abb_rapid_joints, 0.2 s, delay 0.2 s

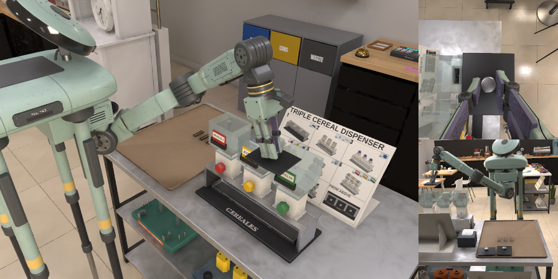R joints 42 120 69 53 80 103 -13, 388 -611 393, 0 -35 -94, -100 -1 0, 24. Torso joints 612. Base. Camera -241 -1020 892, 59 60 -54, 72 -70 0
MoveAbsJ [41.7,119.9,69.4,53.4,80.5,102.9,-13.4], vmax, fine, tool0;
g_MoveTo 24.0;
Set_torso [611.6];
Set_base [0.0,0.0,0.0];

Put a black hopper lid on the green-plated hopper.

MoveAbsJ [42.0,119.0,71.4,42.9,82.2,102.5,-2.5], vmax, fine, tool0;
g_MoveTo 14.9;
Set_base [0.0,-0.1,0.0];
